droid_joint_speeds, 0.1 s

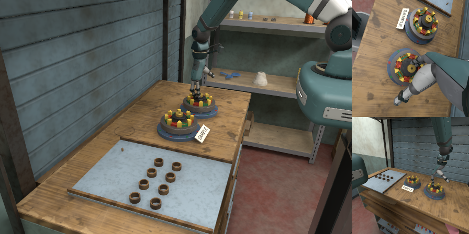R joints 35 57 84 40 -95, 489 -339 120, -30 -52 -80, 39 70 -60, 96, tips 15 -13 123, 22 106 124, 5 109 125. Torso joints 784. Base. Camera 271 846 571, 25 -85 -46, -95 -30 3

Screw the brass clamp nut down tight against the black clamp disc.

[0.04, -0.01, 0.03, -0.05, 2.05, 0.06, 0.000, 0.000, 0.000, 0.000, 0.000, 0.000, 0.004, -0.011, 0.001, 0.000, 0.000, 0.000, 0.00]
